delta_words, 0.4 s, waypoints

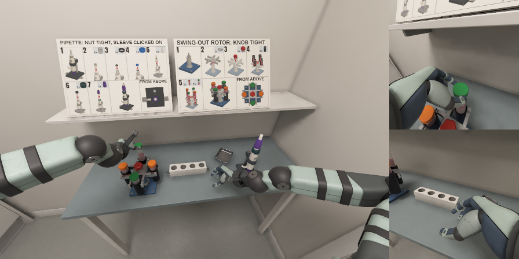R 85 520 346, -65 76 -3, -3 1 100, 27, tips 12 12 105, 13 66 105, 5 36 62, -8 34 55. L -263 400 435, 38 71 59, 84 1 -55, 18, tips 13 -18 104, 13 -60 105, 5 -37 53, -8 -36 47. Base. Head -12 35. Camera 612, 0 58 82, 100 0 0

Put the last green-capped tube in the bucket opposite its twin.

R right 0 open 1t500499500i500500500m500500500r500500500 L down 46 away 1 tipaway 0 close 15t501490498i501509498m500500500r500500500 E500501
